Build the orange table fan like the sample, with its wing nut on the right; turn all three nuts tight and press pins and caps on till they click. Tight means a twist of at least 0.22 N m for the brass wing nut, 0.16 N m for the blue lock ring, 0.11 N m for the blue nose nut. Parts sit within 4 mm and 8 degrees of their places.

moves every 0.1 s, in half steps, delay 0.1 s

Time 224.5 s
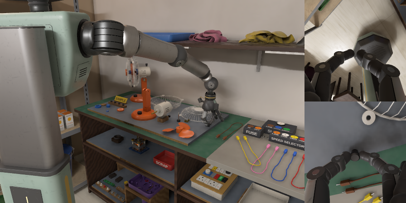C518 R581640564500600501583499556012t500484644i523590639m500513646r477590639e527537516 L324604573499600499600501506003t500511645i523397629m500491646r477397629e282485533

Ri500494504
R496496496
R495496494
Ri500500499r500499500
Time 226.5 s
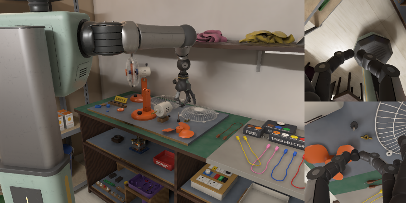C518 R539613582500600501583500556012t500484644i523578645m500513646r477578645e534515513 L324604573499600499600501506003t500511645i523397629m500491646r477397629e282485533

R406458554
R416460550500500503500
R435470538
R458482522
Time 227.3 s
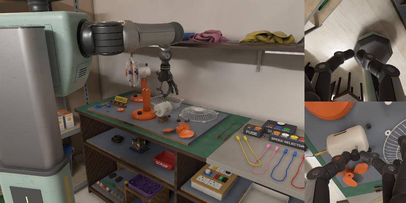C518 R519604594499600501583501556012t500484644i523578645m500513646r477578645e524513524 L324604573499600499600501506003t500511645i523397629m500491646r477397629e282485533

hold
hold
R501500499
hold
R503500497
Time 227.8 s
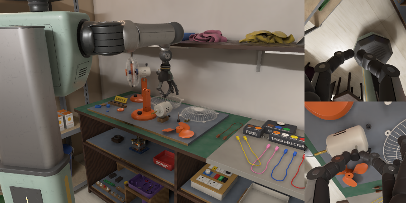C518 R519604595499600501583501556012t500484644i523578645m500513646r477578645e524513524 L324604573499600499600501507003t500511645i523397629m500491646r477397629e282485533

hold
hold
R500508497501500499500
R502518496
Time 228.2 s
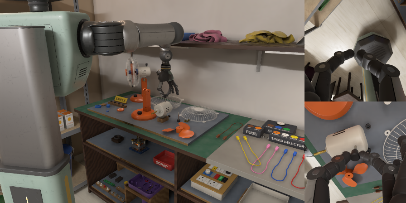C518 R520605595499600501583500556012t500484644i523578645m500513646r477578645e524513524 L324604573499600499600501506003t500511645i523397629m500491646r477397629e282485533

R502518496
R501512499
R500506500e490500507
R500504497e494496508
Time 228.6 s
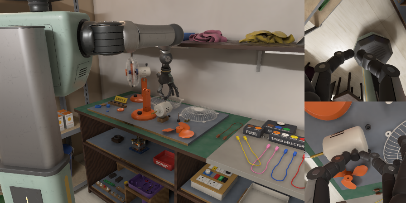C518 R520608595499600501583500556012t500484644i523578645m500513646r477578645e524515524 L324604573499600499600501507003t500511645i523397629m500491646r477397629e282485533

hold
hold
hold
R500500497
R500504497
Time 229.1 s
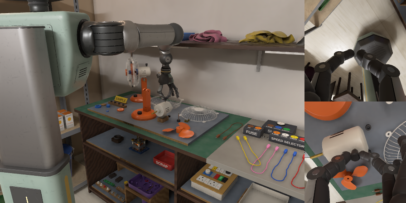C518 R520609595499600501583500556012t500484644i523578645m500513646r477578645e524514524 L324604573499600499600501506003t500511645i523397629m500491646r477397629e282485533

R500508497
R500510497
R500508497
R500506497
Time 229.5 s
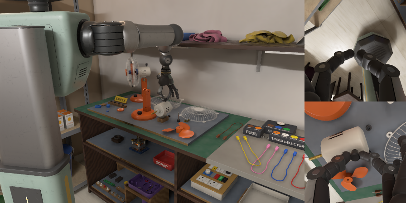C518 R520611595499600501583500556012t500484644i523578645m500513646r477578645e524515524 L324604573499600499600501507003t500511645i523397629m500491646r477397629e282485532

hold
hold
hold
R500500497
R499498499501500499500
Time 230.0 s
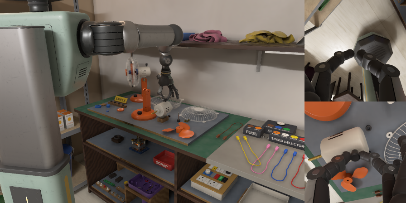C518 R520611595499600501583500556012t500484644i523578645m500513646r477578645e524515524 L324604573499600499600501507003t500511645i523397629m500491646r477397629e282485533

hold
hold
hold
Rt500509497m500486495
Rt500501500m500499500
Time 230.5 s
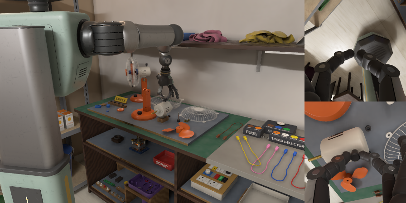C518 R520611595500600502583499556012t500484644i523578645m500514646r477578645e524515524 L324604573499600499600501506003t500511645i523397629m500491646r477397629e282485533

Rt500499500m500501500
hold
Rt500499499m500500499
Rt500499500m500500499
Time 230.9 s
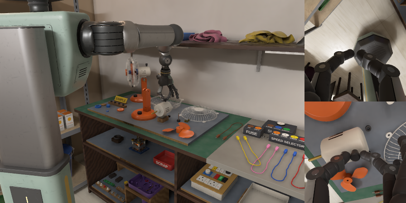C518 R520611595500600502583499556016t500482645i523578645m500516646r477578645e524515524 L324604573499600499600501507003t500511645i523397629m500491646r477397629e282485533

Rt500495500i500502499m500505500r500502499
Rt500491500i500513493m500509500r500512494
Ri500514492r500517491
Rt500495500i500514492m500505500r500516490
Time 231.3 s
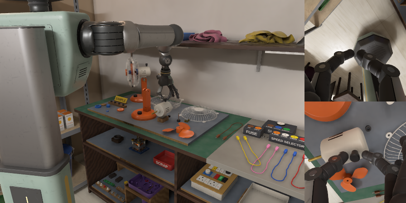C518 R520611595500600502583499556029t500476645i523586641m500522646r477588640e524515524 L324604573499600499600501507003t500511645i523397629m500491646r477397629e282485533

Ri500513491r500512491
Ri500512491m500500501r500505495
hold
hold
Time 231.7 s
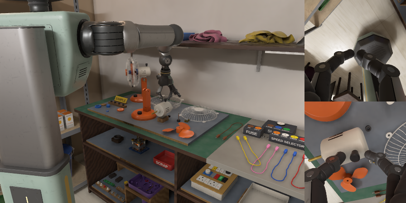C518 R520611595500600502583499556032t500474645i523600631m500524647r477595636e524515524 L324604573499600499600501507003t500511645i523397629m500491646r477397629e282485532

R500490497i500502498r500505496
R502480496
R502466496i500501499
R500454497r500504497
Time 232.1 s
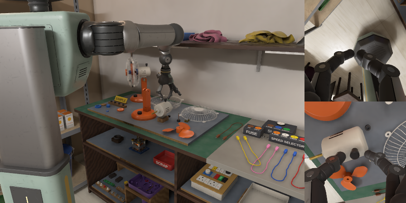C518 R520607595500600502583499556032t500474645i523602630m500524647r477598634e525513523 L324604573499600499600501507003t500511645i523397629m500491646r477397629e282485532

R499456496r500504496
R500468497r500504496e497476503
R500484497
hold
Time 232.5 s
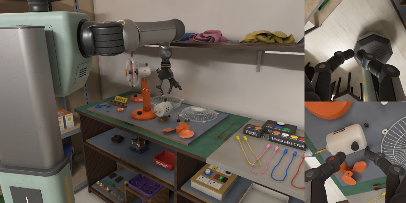C518 R520600595500600502583499556032t500474645i523603629m500524647r477601630e525509523 L324604573499600499600501507003t500511645i523397629m500491646r477397629e282485532

hold
hold
Rt500498501i500499501m500503500r500499501
Rt500486504i500492506m500515503r500493506
Rt500472505i500482512m500528503r500482512
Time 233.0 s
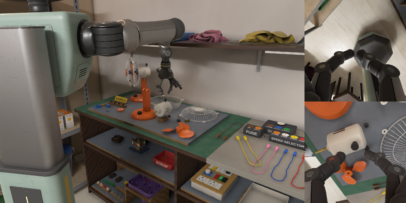C518 R520600595500600502583499556034t500473645i523602629m500525647r477602630e525509523 L324604573499600499600501506003t500511645i523397629m500491646r477397629e282485532

Rt500459501i500475515m500542500r500475515
Rt500462498i500478512m500538497r500478512
Rt500474496
Rt500484496
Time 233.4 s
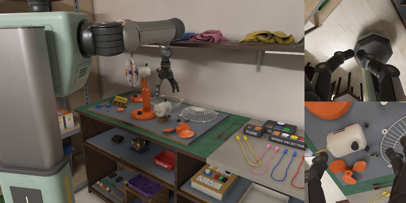C518 R520600595500600502583499556120t500432648i523576645m500570648r477577645e525509523 L324604573499600499600501507003t500511645i523397629m500491646r477397629e282485532

hold
hold
R502502493504486504500t500501499i500495501m500497500r500495501
R503506489508468509500t500506500i500492501m500493500r500492501
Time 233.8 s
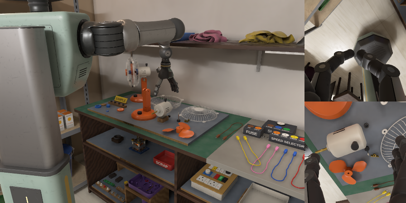C518 R520600595499600502582499557126t500425645i523574646m500573647r477575646e525509523 L324604573499600499600501507003t500511645i523397629m500491646r477397629e282485532

R506510483514450512500t500509500i500489501m500490500r500489501
R508512482521438514500t500511500i500489500m500489500r500489500
R509514481525432512500t500509499i500491499m500491499r500491499
R508514479528430513500i500497499m500496499r500497499
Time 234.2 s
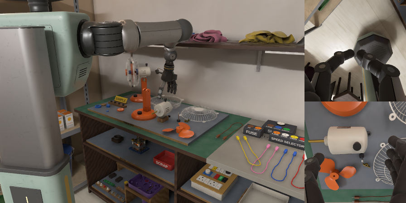C518 R521603591487598513549495587105t500437646i523560647m500560647r477560647e535511511 L324604573499600499600501506003t500511645i523397629m500491646r477397629e282485532

R508514479531432510500t500499499i500498499m500498499r500498499e536510445
R507514480534432507500t500499500r500499500e532504449
R507516480537434504500t500501500i500499500
R507516480538436503500i500498501m500498501r500498501
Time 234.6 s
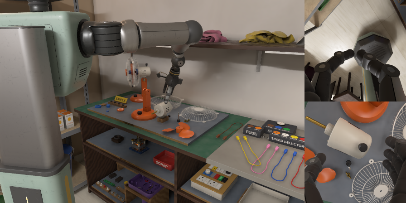C518 R522607588472593525501474597103t500437645i523558646m500558646r477558646e542512499 L324604573499600499600501507003t500511645i523397629m500491646r477397629e282485533

R508516479538436500500i500500501m500500501r500499500
R507514480541438498500t500502500
R507516480544440498500i500501500r500501500
R507516480545442496500r500501500
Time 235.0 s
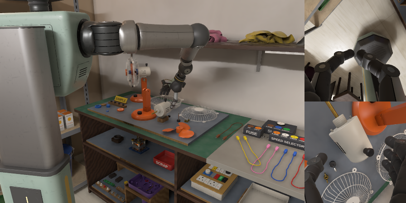C518 R523610585460585534464451579101t500440645i523558647m500558647r477557647e545515492 L324604573499600499600501506003t500511645i523397629m500491646r477397629e282485533

R506512483540454496500
R505508487529468496500
R502502493516484496500
hold
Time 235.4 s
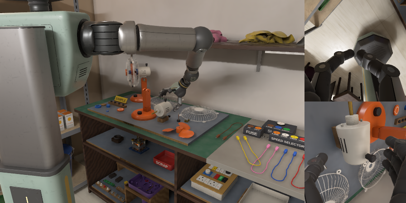C518 R524612582451577541442436550100t500440645i523558647m500558647r477558647e547518485 L324604573499600499600501506003t500511645i523397629m500491646r477397629e282485533

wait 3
R499498499
R497498500
hold
hold
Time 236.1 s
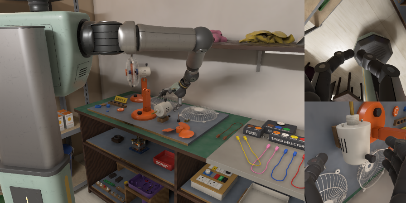C518 R524612582451577542442436550100t500440645i523558647m500558647r477558647e547518485 L324604573499600499600501506003t500511645i523397629m500491646r477397629e282485533

hold
R491508502
R483520511
R475534520501498501500
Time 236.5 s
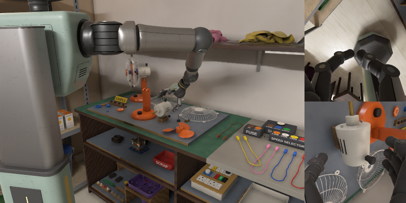C518 R523614583451577541442436550100t500440645i523558647m500558647r477558647e547519485 L324604573499600499600501507003t500511645i523397629m500491646r477397629e282485533

R472542523e482516543
R474538519e485518540
R480526513
R487516506
